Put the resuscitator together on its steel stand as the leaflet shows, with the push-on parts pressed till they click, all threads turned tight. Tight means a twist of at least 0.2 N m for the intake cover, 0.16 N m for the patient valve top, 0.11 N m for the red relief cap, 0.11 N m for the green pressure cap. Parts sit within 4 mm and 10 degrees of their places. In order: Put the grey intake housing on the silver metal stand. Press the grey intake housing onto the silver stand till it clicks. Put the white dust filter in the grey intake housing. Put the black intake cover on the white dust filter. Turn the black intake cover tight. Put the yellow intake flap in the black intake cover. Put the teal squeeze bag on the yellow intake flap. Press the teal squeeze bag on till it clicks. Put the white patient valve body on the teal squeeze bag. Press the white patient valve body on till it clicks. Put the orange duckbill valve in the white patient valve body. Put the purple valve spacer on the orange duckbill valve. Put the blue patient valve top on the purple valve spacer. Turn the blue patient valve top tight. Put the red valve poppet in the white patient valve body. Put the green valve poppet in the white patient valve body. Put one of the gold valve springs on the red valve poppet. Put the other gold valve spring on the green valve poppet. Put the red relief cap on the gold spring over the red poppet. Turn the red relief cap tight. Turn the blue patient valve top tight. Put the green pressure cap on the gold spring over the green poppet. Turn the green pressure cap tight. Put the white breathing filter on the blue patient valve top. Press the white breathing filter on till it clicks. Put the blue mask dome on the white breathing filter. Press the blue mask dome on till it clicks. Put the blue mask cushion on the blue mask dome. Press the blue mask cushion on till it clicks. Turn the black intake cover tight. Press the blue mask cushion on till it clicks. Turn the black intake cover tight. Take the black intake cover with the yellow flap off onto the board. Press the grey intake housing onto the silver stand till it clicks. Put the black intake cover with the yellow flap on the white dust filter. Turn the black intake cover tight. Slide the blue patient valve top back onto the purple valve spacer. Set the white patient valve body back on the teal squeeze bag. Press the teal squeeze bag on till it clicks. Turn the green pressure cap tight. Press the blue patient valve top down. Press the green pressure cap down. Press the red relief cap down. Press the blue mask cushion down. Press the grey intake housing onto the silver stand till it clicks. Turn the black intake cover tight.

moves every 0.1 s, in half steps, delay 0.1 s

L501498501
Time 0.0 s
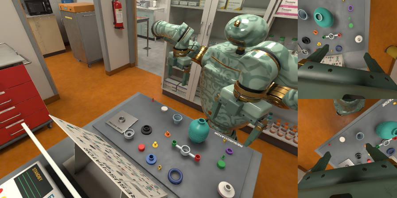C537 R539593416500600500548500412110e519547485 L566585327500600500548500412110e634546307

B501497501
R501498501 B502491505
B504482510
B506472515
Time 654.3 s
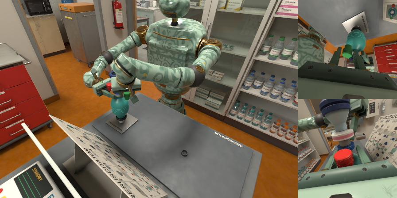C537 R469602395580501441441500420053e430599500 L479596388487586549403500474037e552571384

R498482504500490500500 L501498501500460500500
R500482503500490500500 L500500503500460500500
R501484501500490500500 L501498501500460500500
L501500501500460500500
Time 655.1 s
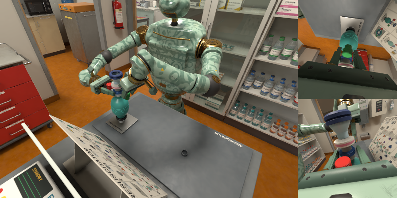C537 R469599396585501447447501415053e430595497 L479596389462586534434500425037e567578378

L501500501500484500500
hold
hold
hold
hold
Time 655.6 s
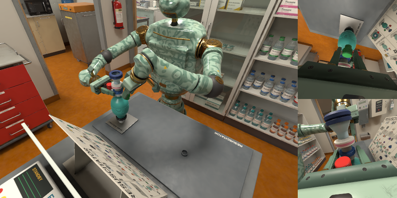C537 R469599396585501447447501415053e430596497 L479596389460586531439500420037e568578378

hold
hold
L497498503499500501494
L493498504
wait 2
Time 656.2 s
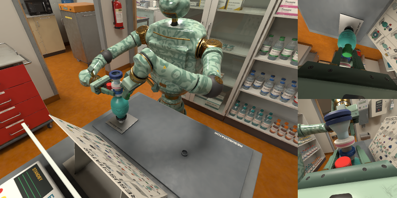C537 R469599396585501447447501415053e430596497 L478596389459586530439500420031e567578378

L501498501
hold
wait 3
R501498501500500500497
R501498501500500500496
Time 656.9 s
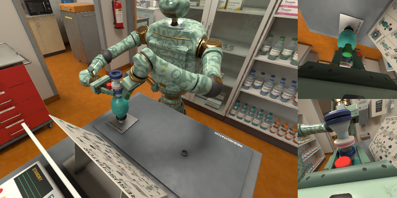C537 R469599396585501447447501415050e430596497 L478596389459586530439500420031e567578378

R501498501500500500497
hold
R501500501500500500497
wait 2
R500500500
hold
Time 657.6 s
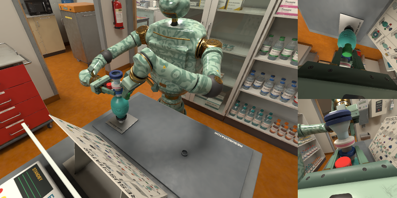C537 R469599396585501447447501415046e430596497 L478596389459586530439500420031e567578378

hold
hold
R501500501499506501500
R501500501499512501500
R500500500500516500500
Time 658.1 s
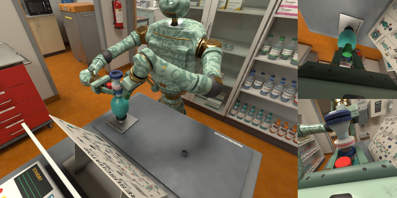C537 R469599396583501444444500417046e430596499 L478596389459586530439500420031e567578378

R499500499500516500500
R499500499501518501500e491502525
R499500499501516501500
R499500501500510500500
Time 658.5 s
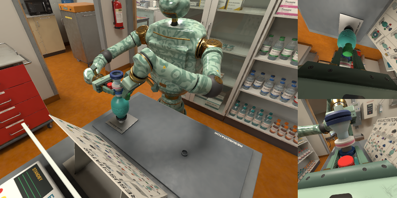C537 R469599396576502435435500424046e428597504 L478596389459586530440500420031e567578378

hold
hold
hold
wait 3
R499500499500502500507
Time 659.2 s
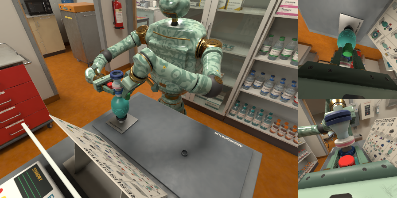C537 R469599396575501434434500425046e428598504 L478596389459586530440499420031e567578378

hold
hold
hold
hold
hold
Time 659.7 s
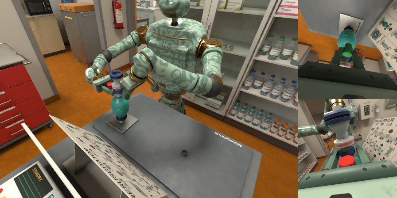C537 R469599396575501434434500425053e428598504 L478596389459586530439500420031e567578378

R494498505
R480496514499496501500
R468494525499490501500
R462494533500486500500
R465496533500480500500
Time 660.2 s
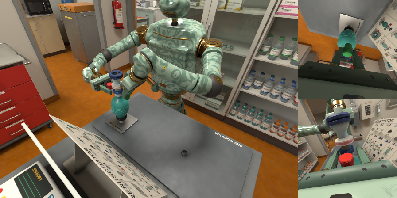C537 R464598399578501437437500422053e427596506 L478596389459586530439500420031e567578378

R471496527500472500500
R480496519500466500500
R487496512500466500500
R496498507500466500500
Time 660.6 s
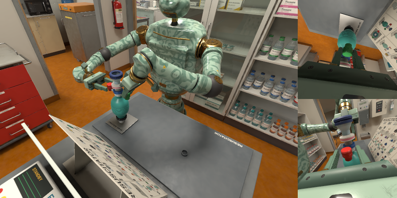C537 R458598404589501454454500411053e428592498 L478596389459586530439500420031e567578378

R498498504500468500500
R501498501500476500500
hold
hold
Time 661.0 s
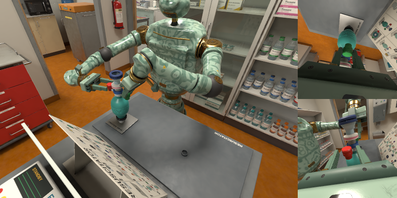C537 R458598405596501471471501404053e433587486 L478596389459586530439500420031e567578378

hold
hold
hold
hold
hold
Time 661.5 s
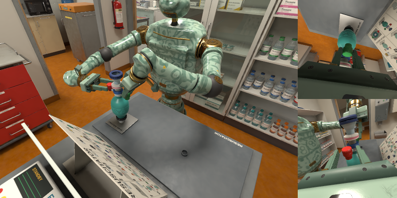C537 R458598405596501472472500404053e433587486 L478596389459586530439500420031e567578378

hold
R506498500500500500497
R508498500
R507498502500500500497
hold
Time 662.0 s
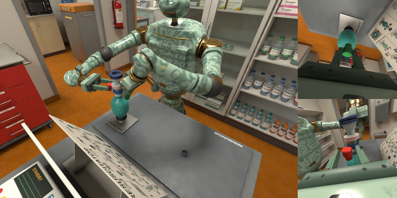C537 R459597405596501472472501404047e433587487 L478596389459586530439500420031e567578378

R501500501500500500497
hold
R500500500500500500497
R500498500
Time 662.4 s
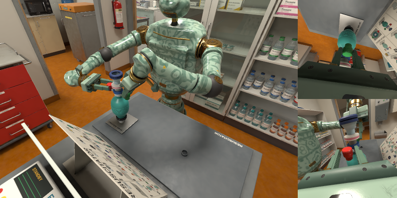C537 R459598405596501472472501404041e433588487 L478596389459586530439500420031e567578378

R501498501500500500497
hold
R501498501500500500497
hold
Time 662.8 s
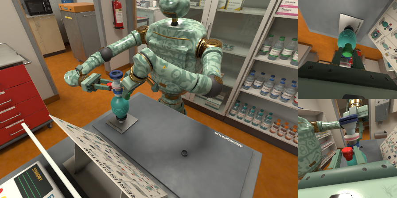C537 R459597405596501472472501404035e433588487 L478596389459586530439500420031e567578378

R500498500499500501497
hold
R501500501500500500497
hold
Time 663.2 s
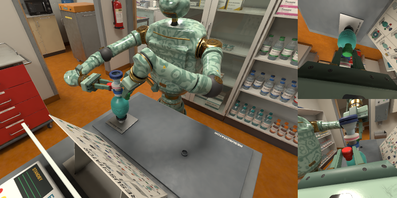C537 R459597405596501472472500404030e433587487 L478596389459586530439500420031e567578378

R501500501500500500497
hold
R501500501500500500497
hold
R500500500500504500500
R501500499500514500497
R501500499500524500500
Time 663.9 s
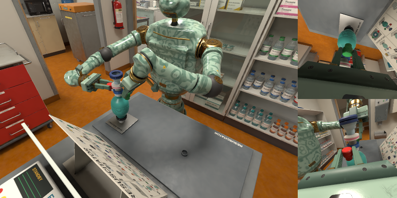C537 R459597405595501470470500405029e432589490 L478596389459586530439500420031e567578378

R499500499500528500500
R497500500501530501500
R499500499501530501500e477514560
R499502499500528500500
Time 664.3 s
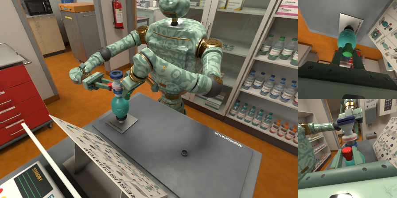C537 R459597405588501453453500412030e427593502 L478596389459586531439500420031e567578378

R499502499500528500500
R499502499501524499500
hold
hold
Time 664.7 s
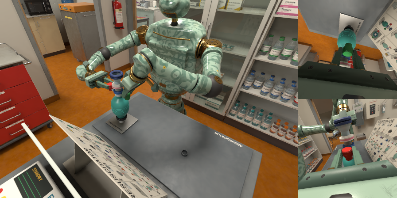C537 R459597404579501439439500421030e425595510 L478596389459586530439500420031e567578378

R499500499
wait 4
L501500501500500500537
hold
hold
hold
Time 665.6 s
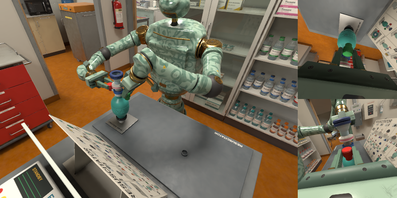C537 R459597404579501439439500421029e425595510 L478596389459586530439499420031e567578378

hold
hold
R501500501
hold
L503490497
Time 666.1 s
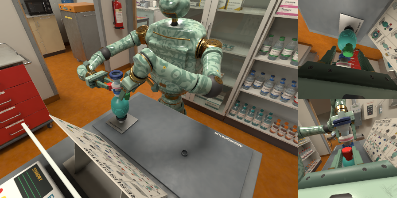C537 R458597404579501438438501421029e425595510 L478596389459586530439500420068e567578378

L507476496
L512456492497500497500
L516440491492500488500
L516428491485500481500
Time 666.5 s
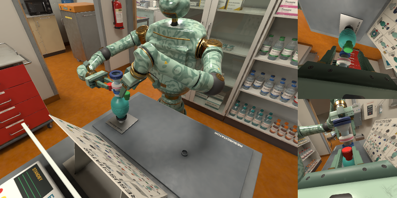C537 R458597404579501438438501421029e425595510 L481589388462588528439500420068e567571377

L509422495482500475500
L500424500480500473500
L491428508477500470500
L477442519477500470500
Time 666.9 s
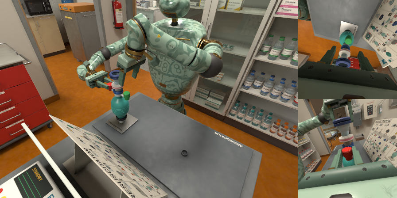C537 R458597404579501438438501421029e425595510 L481573387480597515439500421068e558550383

L461462531477498470500
L454482538481498474500
L452496540486500483500
L461504531492500491500
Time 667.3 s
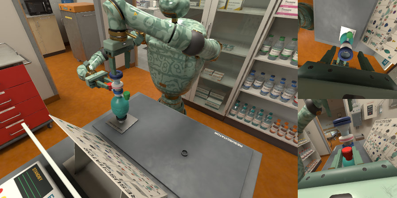C537 R458597404579501438438501421029e425595510 L472568394498600501440500420068e541539397

L472508523
L484506515
L493504507
hold
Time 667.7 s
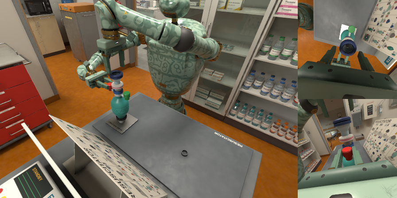C537 R458597404579501438438501421029e425595510 L468570398500600500440500420068e536539402

hold
hold
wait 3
L501516499500500500496
L503530497
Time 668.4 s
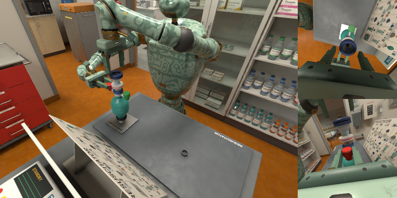C537 R458597404579501438438501421029e425595510 L468571398500600499440499420064e537540401

L503534497501500501500
L501526499
L500514500
L500504500
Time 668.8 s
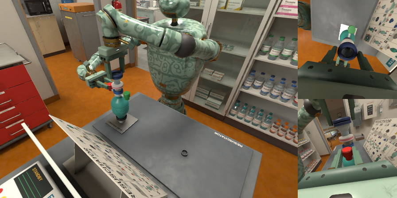C537 R458597404579501438438501421029e425595510 L468576397499600500440500420064e538544398

hold
hold
L501500501500500500493
hold
hold
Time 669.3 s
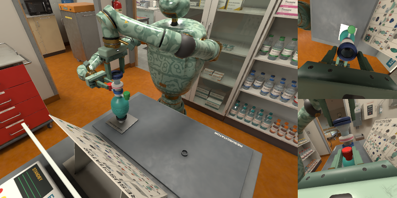C537 R458597404579501438438501421029e425595510 L468577397499600500440500420058e538544398

hold
hold
L501498501500500500497
L500498500500500500496
hold
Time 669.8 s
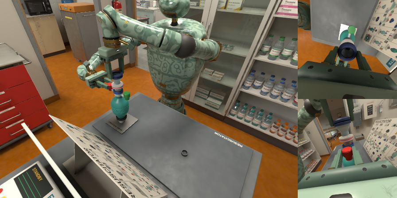C537 R458597404578501438438501422029e425595510 L468577397499600500440499420055e538544398

L501500501
hold
hold
L501498501
L501496501500500500503
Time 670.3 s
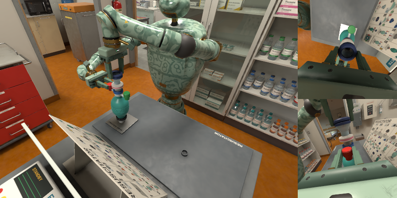C537 R458597404578501438438501422029e425595510 L468577397499600500440499420054e538544398

hold
L500494500
hold
L500496500
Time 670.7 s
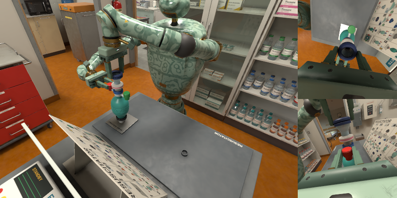C537 R458597404579501438438501421029e425595510 L468576397499600500440499420057e538543398

L503496500500500500497
L503498500500500500496
hold
hold
hold
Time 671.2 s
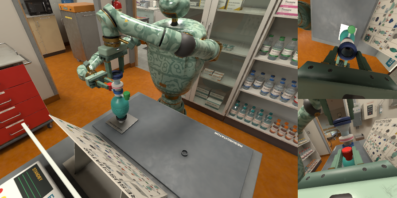C537 R458597404579501438438501421029e425595510 L468576397499600500440499420057e538543398

hold
L501498501500500500503
hold
hold
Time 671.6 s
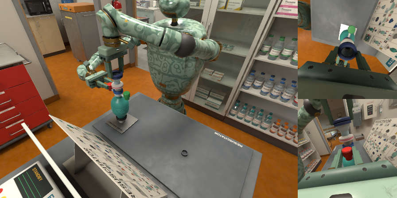C537 R458597404579501438438501421029e425595510 L468576397499600500440499420057e538543398

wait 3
R501500501500500500525 L500500500500500500512
hold
hold
L501498501
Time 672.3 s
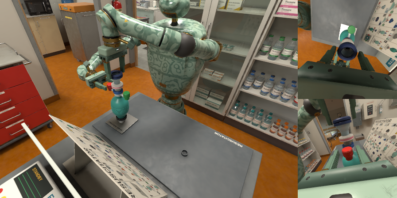C537 R458598404579501438438501421054e425595510 L468576397499600500440500420069e538543398

hold
hold
R500498500 L501490501
L501476501
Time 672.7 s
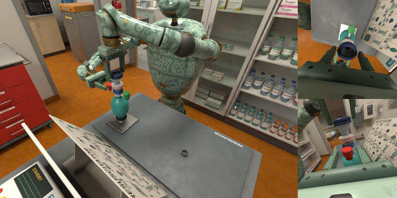C537 R458598404578501438438501422054e425595510 L468575397499600500440500420069e538543399

R496498507 L514468492
R484500515 L537470476500502500500
R477516519503500503500 L561480456
R477544519507500510500 L577494444500502500500
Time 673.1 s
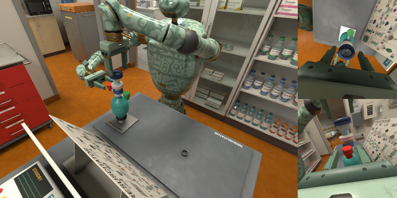C537 R455599407578502438438501422054e425595512 L474570393499600500439499420069e543539395

R484574515512500516500 L585504439500502500500
R493596507516500520500 L588506439
R500606500518500525500 L585518442501502499500
R501610499519500526500 L578538446
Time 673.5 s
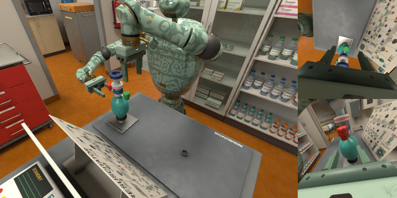C537 R453617409577519439438501421054e425596512 L492571380499600500438499421069e561542384

R506608495518500525500 L562564458500502500500
R516600488518500522500 L537588476500502500500e542574469
R527582482512500516500 L517600489500502497500
R530562480 L506602497500502497500
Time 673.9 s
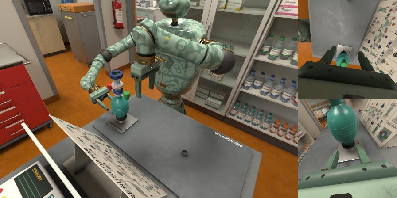C537 R456638406573537443438501421054e428599507 L501588373499600500437500422069e570555377

R529540481503502503500 L501590501
R524526485 L500576503500502500500
R516512491 L501556501
L501540501
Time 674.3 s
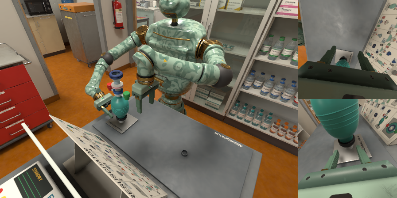C537 R461644403573538443438501422054e431603503 L501605373499600500436500423069e572567376

L501524501
R501498501
hold
hold
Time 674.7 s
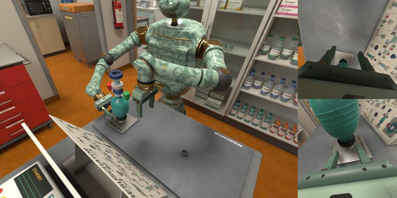C537 R461644403573538443438501422054e431603503 L501608373499600500436500423069e572569376

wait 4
R506504492
R512508486499500501500
R517508484
R517506486
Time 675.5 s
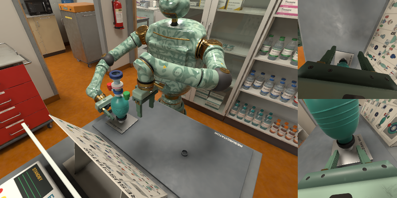C537 R463646401572538443438500422054e432603501 L501608373499600500436500423069e572569376

R516504488e508498485
R513502490e505496487
R509498495
hold
